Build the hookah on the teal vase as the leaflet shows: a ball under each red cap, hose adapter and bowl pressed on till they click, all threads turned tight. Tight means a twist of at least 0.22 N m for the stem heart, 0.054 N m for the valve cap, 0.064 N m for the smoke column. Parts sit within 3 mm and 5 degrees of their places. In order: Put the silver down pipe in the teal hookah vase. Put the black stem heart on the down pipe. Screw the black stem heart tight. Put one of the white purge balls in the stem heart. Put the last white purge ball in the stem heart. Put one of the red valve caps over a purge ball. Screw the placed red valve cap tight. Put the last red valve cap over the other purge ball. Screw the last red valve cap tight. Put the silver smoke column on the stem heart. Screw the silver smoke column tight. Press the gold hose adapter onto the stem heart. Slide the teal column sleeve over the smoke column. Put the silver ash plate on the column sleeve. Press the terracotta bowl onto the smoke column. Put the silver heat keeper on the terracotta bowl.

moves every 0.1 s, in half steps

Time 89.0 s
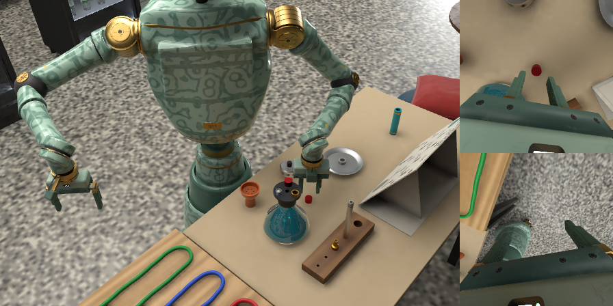C542 R375751479499600499400499499110e342687543 L549791522499600500600501492044e583724585

L500542502
L500540500
L500536500
L500522500e488508506
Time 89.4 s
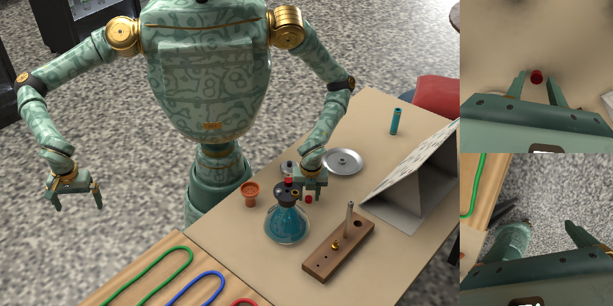C542 R375751479499600499400499499110e342687543 L549800522500600501600500492044e580727585

hold
hold
L500498502500500500476
hold
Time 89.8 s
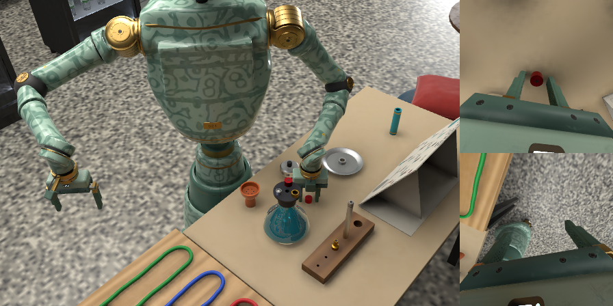C542 R375751479499600499400499499110e342687543 L549801522500600500600500492032e579727585

hold
hold
hold
hold
L502476500500498500500
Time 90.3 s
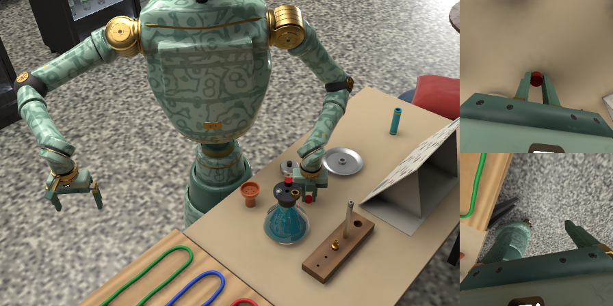C542 R375751479499600499400499499110e342687543 L549800522500600500600500493023e579727585

L502450498500494500500
L504420490500488500500
L507402478500482500500e525482481
L513394464500480500500e527482463
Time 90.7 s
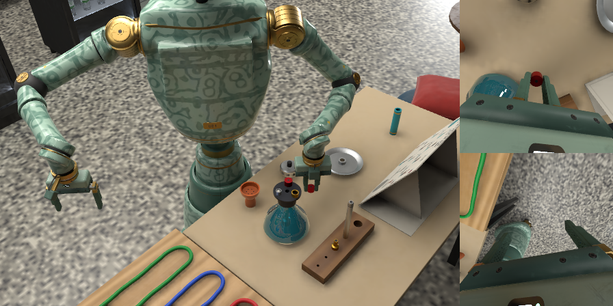C542 R375751479499600499400499499110e342687543 L550785520500600499600500501023e584724584

L516396451502476500500e530478443
L516400439502474500500
L514406429502472500500
L507410422500472500500
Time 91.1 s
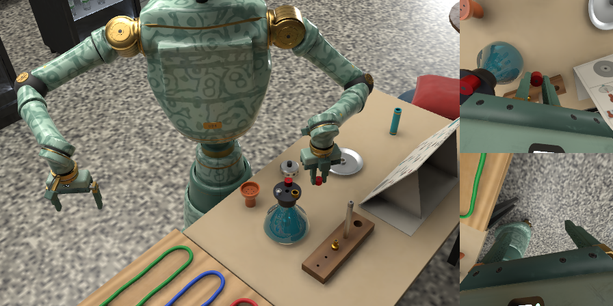C542 R375751479499600499400499499110e342687543 L553762505500600500598500522023e591718569

L497416420500472500500
L475424421500472500500
L452434428500472500500
L422450449498474500500e467486403
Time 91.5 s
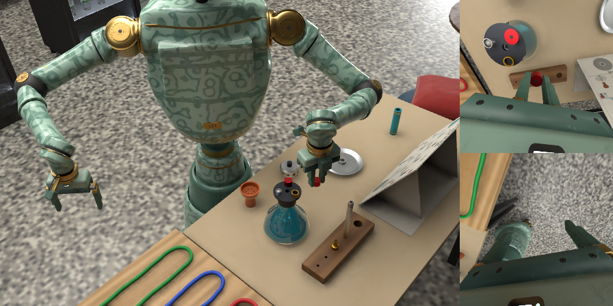C542 R375751479499600499400499499110e342687543 L546747490500600501591500541023e591710547

L401468473498474500500e457494415
L390488502498476500500e454500434
L395502520500478500500e454506450
L419514525500484502500
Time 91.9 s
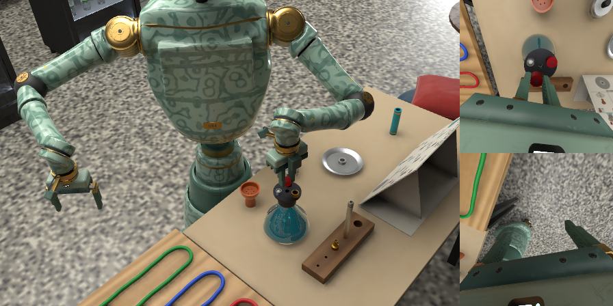C542 R375751479499600499400499499110e342687543 L524745490501600500583499556023e582709531

L447518520500490502500
L474512511
L490504504
L498500502
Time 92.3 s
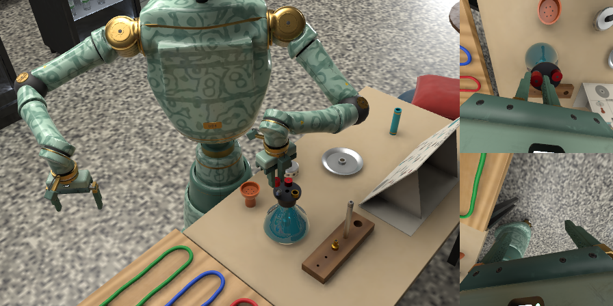C542 R375751479499600499400499499110e342687543 L519747492500600500581500558023e578712529

hold
L502500500
L506506496
L508510494
L508510494
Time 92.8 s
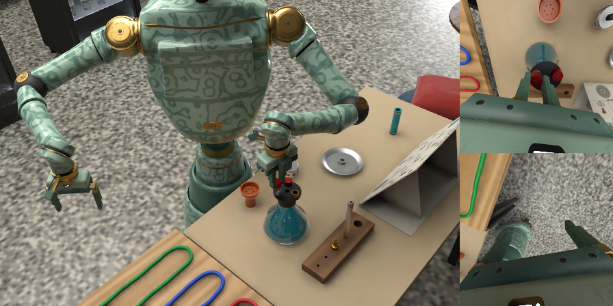C542 R375751479499600499400499499110e342687543 L520748491500600500582500558023e578712530

L506510494498498500500
L504512496
L502514500
L500516502
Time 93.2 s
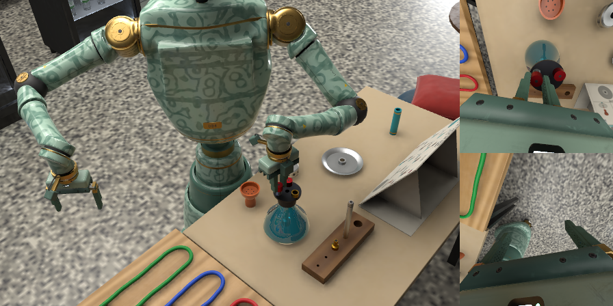C542 R375751479499600499400499499110e342687543 L521751490500600500581500559023e578715532

L500516500
L500518500
L500518502e490520512
L500512502
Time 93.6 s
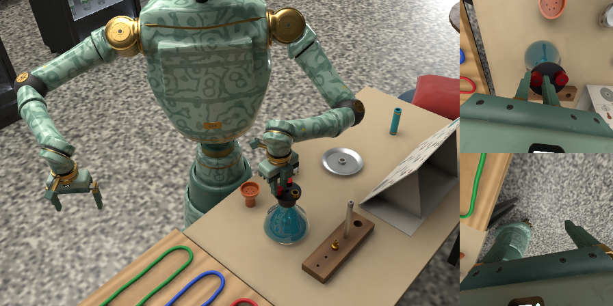C542 R375751479499600499400499499110e342687543 L521755490500600500581500559023e576718534

hold
hold
L500506500500540500500
L500506500500580500500
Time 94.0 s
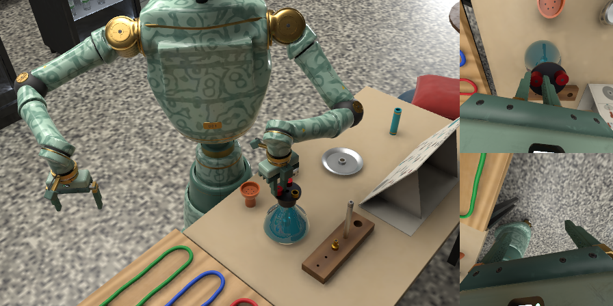C542 R375751479499600499400499499110e342687543 L521755490500600499587501550023e576718535

L500506500502596500500
L500506500502598500500
L500506500500598500500
L500506500500596500500e500500502
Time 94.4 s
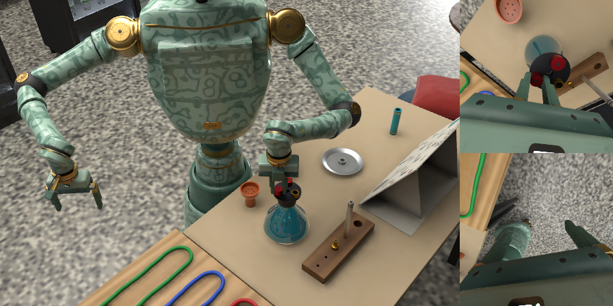C542 R375751479499600499400499499110e342687543 L521755490500600500599500490023e575720535

L500506500500596500500
L500506500502598500500
L498504500502598500500e498502500
L498504500502598500500e502498498
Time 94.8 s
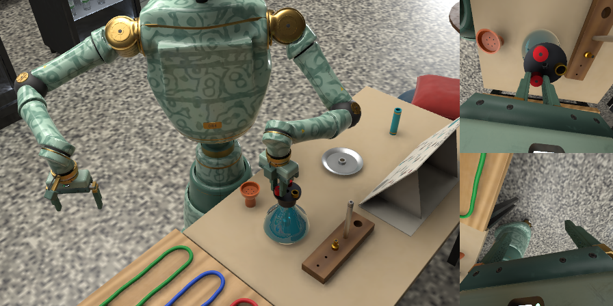C542 R375751479499600499400499499110e342687543 L521755490500600500562499421023e575719535

L498504500500596502500
L498504500500590502500
L498504500500558500500
L498504500500524500500
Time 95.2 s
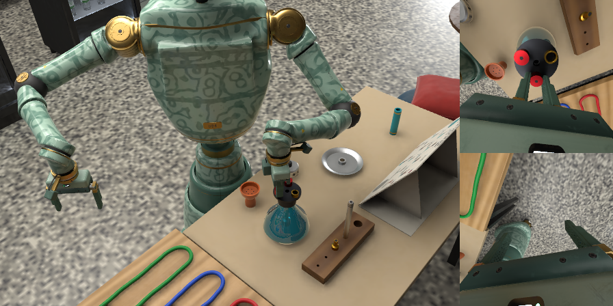C542 R375751479499600499400499499110e342687543 L521755490500600499508499400023e574720535

hold
hold
L498504500502500500511
hold
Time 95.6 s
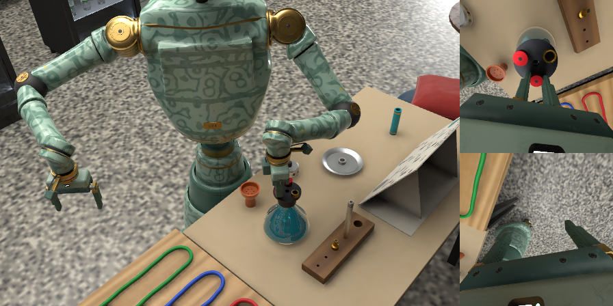C542 R375751479499600499400499499110e342687543 L520755490500600500505500400034e574720535

hold
hold
L502498500498492500500
L502500500498456500500
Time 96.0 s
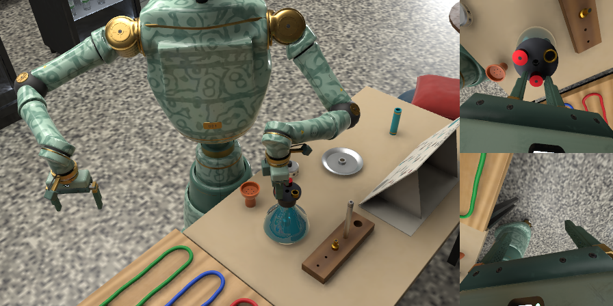C542 R375751479499600499400499499110e342687543 L520756490500600500506500400034e574720535

L500500500500418500500e508492496
L500498500500400500500
L500498502498396500500
L500498502498394500500e510486494
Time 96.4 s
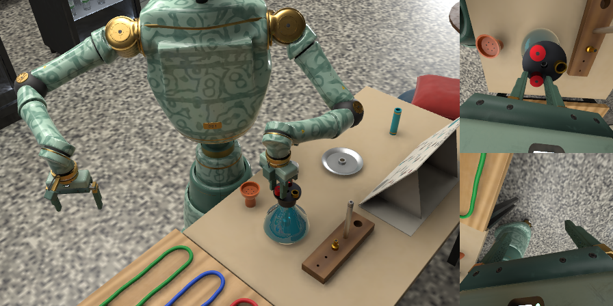C542 R375751479499600499400499499110e342687543 L520756490500600500568500427034e576717534

L500500502500394500500
L500498500500396500500
L500498500500396498500e506488494
L500498500498396498500
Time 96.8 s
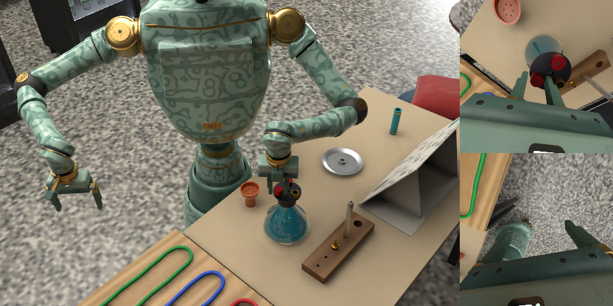C542 R375751479499600499400499499110e342687543 L520755490500600500600500496034e578714532

L500500502498396500500
L502500500498394500500
L502498500500394500500e506490494
L500498500500396500500
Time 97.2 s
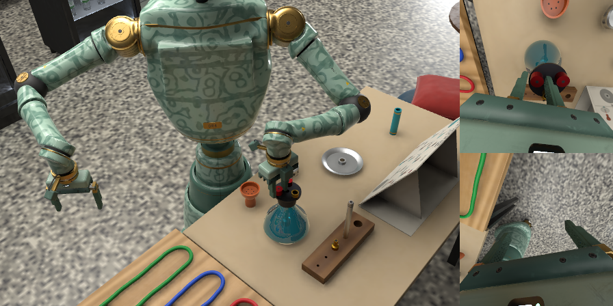C542 R375751479499600499400499499110e342687543 L520755490500600499574500568034e580712531

L500500502500396500500
L500498502500396500500e504490494
L500498502500396500500
L500498500498396500500
